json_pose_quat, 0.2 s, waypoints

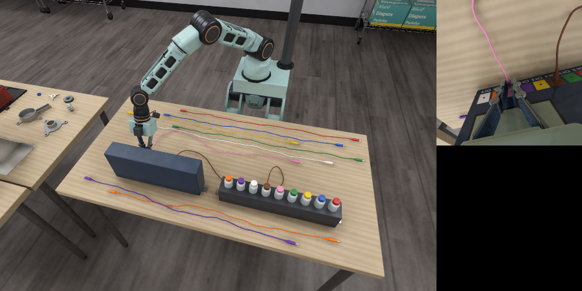R 576 -382 60, 28 0 -96, 0 100 -1, 11. Base. Camera 1171 133 936, -63 -19 -75, -26 96 -3
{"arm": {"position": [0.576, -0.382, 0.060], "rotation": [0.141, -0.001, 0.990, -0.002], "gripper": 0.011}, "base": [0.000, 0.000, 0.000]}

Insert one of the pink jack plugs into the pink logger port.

{"arm": {"position": [0.582, -0.382, 0.060], "rotation": [0.144, 0.000, 0.990, -0.003], "gripper": 0.000}}
